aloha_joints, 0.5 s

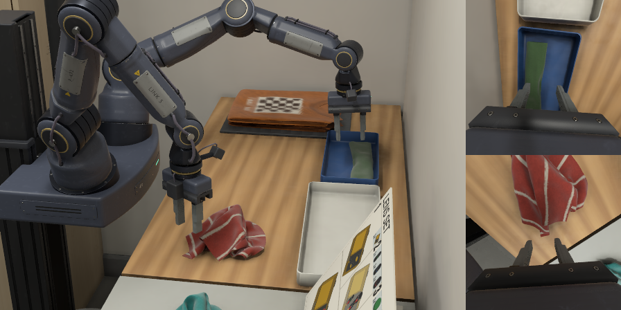R joints 14 22 7 129 -44 34 -26, 339 -253 83, 0 0 -100, 83 -56 1, 45. L joints 9 63 20 48 -41 71 -76, 672 233 110, 8 0 -100, -100 -3 -8, 53. Torso joints 530. Base. Camera 703 -1640 893, -17 90 -41, 98 18 -1
[0.158, 1.094, 0.357, 0.830, -0.707, 1.240, -1.320, 0.48, 0.248, 0.385, 0.124, 2.248, -0.761, 0.594, -0.458, 0.41, 0.530, 0.000, 0.000, 0.000]

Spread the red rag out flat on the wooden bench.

[0.038, 0.920, 0.352, 1.302, -0.720, 1.097, -0.973, 0.39, 0.248, 0.386, 0.124, 2.248, -0.762, 0.594, -0.457, 0.41, 0.530, 0.000, 0.000, 0.000]
